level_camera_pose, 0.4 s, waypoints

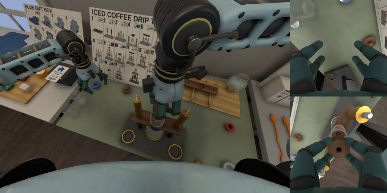R 46 296 155, 0 100 -1, 26 -1 -97, 22, tips 19 -19 130, 19 19 130, -19 21 130, -19 -20 130. L -239 444 341, 0 100 0, 71 0 71, 62, tips 19 39 131, 19 -39 131, -19 -39 131, -19 39 131. Base. Head 0 58. Camera 1336, 0 85 53, 100 0 0
R512574289500600499526499403022t500500500i500500500m500500500r500500500 L440611335500600500571500571062t500500500i500500500m500500500r500500500 B500500500 E500500

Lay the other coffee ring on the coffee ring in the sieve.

R512577289500600499526499403008t498510497i502485494m502483493r502517493 E499499
